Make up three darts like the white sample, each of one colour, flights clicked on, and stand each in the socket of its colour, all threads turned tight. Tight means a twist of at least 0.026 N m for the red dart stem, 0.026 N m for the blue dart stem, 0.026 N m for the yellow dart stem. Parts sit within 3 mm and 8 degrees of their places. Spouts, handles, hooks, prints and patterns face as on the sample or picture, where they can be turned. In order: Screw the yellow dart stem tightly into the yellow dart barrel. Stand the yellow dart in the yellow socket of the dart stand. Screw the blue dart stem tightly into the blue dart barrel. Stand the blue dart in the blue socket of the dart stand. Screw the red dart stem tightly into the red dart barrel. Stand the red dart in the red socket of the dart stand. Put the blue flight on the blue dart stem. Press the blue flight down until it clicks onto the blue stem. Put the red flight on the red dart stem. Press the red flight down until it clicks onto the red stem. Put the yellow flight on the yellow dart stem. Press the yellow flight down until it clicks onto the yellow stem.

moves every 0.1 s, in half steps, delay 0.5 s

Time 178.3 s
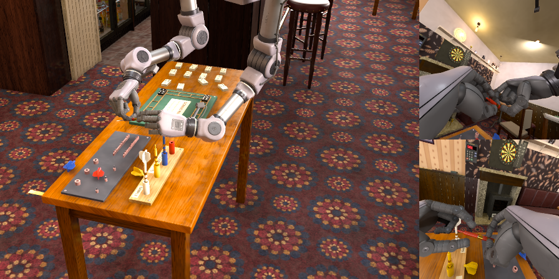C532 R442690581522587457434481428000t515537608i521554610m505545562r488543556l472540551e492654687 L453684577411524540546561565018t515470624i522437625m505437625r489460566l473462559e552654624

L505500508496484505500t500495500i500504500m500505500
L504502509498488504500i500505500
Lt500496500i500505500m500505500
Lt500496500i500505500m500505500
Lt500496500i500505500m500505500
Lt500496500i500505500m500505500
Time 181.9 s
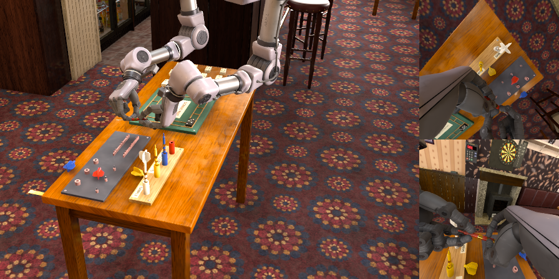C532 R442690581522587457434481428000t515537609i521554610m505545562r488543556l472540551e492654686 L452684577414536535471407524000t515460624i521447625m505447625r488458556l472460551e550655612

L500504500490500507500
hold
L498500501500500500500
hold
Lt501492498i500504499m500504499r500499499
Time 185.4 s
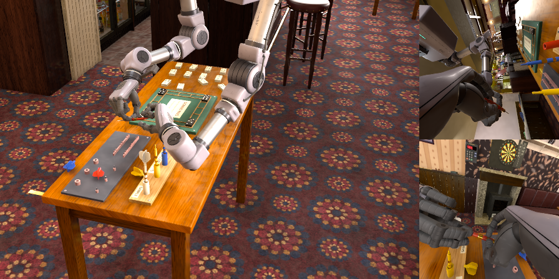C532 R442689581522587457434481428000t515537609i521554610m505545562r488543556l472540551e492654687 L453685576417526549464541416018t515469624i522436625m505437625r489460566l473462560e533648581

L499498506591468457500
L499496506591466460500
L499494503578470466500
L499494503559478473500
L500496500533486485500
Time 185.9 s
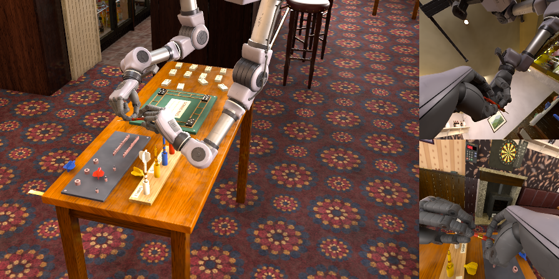C532 R442690581522587457434481428000t515537609i521554610m505545562r488543556l472540551e492654686 L453685578412521542515598484018t515469624i522436625m505437625r489460566l473462560e537653594

L500498500
hold
hold
hold
hold
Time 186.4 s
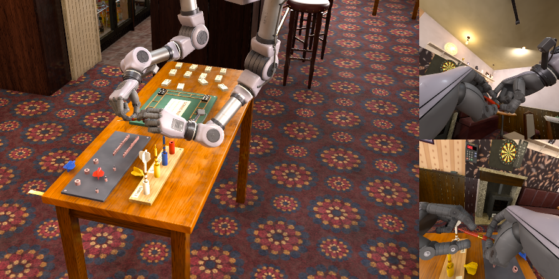C532 R442690581522587457434481428000t515537609i521554610m505545562r488543556l472540551e492654687 L453685578409522536540574554018t515469624i522436625m505437625r489460566l473462560e549654620

hold
L499500503
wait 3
L501498497501502497500t500499500i500502500m500502500
L501496494499504496500t500496500i500505500m500505500
L499498496i500505500
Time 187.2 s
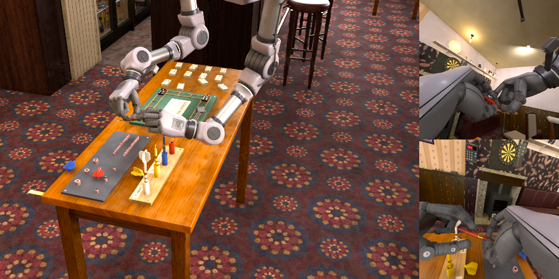C532 R442689581522587457434481428000t515537609i521554610m505545562r488543556l472540551e492654687 L453684578409522535539574555018t515469624i522436625m505437625r489460566l473462560e550654623

L497500499t499496500i499506500m500505500
L497502502t500496500i499506500m500505500
Lt500496500i499506500m500505500
Lt500496500i499506500m500505500
Lt500496500m500501500
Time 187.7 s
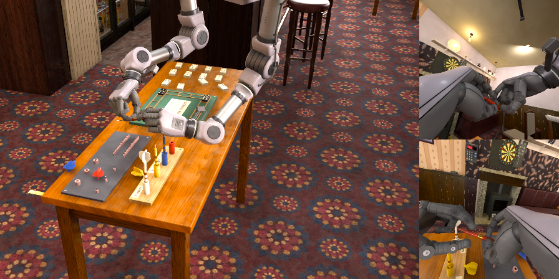C532 R442689581522587457434481428000t515537609i521554610m505545562r488543556l472540551e492654687 L453684578410524536541573555015t516468624i522438625m505439625r489460566l473462560e551654622

Lt500498499i500502499m500502499
L500500500497502502500t501493498i500503498m500504498r500500498l500500498
L500502500481508510500t501493497i500503498m500505497r500500497
L500502500458514520500t501492497i500504498m500506497l500500497
L502502499436520530500m500505498r500500497
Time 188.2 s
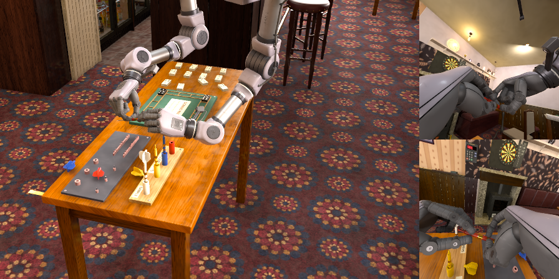C532 R442690581522587457434481428000t515537609i521554610m505545562r488543556l472540551e492654687 L453684578410524537541573554002t515463624i521447626m505445626r489460566l473462560e550654622

L502504499420526538500t500492498r500500497l500500498
L501504497412528544500t500491497i500504499m500506498l500500498
L499502496412528544500t500490497i500505499m500506497r500500497l500500498
L501502497410530542500m500507497l500500498
L501502497408530542500r500499497l500499498
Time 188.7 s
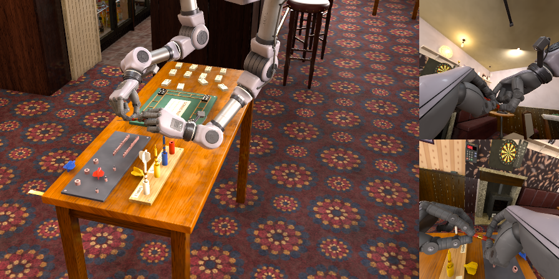C532 R442690581522587457434481428000t515537609i521554610m505545562r488543556l472540551e492654687 L453685578410523538538583540000t516461624i521449625m505446625r489460563l473462558e548655617

L501502497408528539500l500499498
L501502497410526538500t501489496r500499498l500499498
L499500498407528540500
L499500498408528539500
L499498498407526537500r500499499l500499499
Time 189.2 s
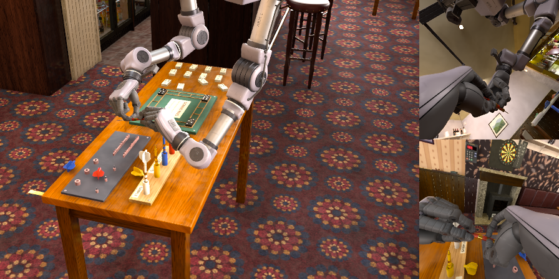C532 R442689581522587457434481428000t515537609i521554610m505545562r488543556l472540551e492654687 L453685578411520542502592460000t515461624i521449625m505447626r489460559l473462554e536652591

L499498498407526537500
L499498498409528536500
L499496498410528535500
L500496500408528534500
L499496503408528534500
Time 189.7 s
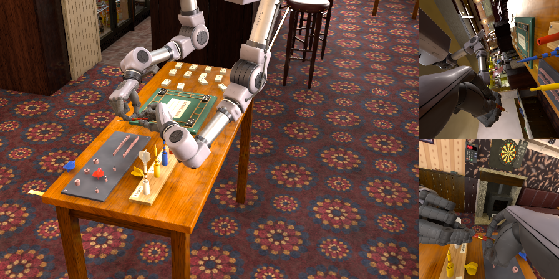C532 R442690581522587457434481428000t515537609i521554610m505545562r488543556l472540551e492654687 L453686577414524544465534413000t515461624i521450625m505447626r488459557l473461552e535650583

L498496501409528536500
L498496501409528536500
L501496502407528537500
L501496504407526537500
L502498506407526537500
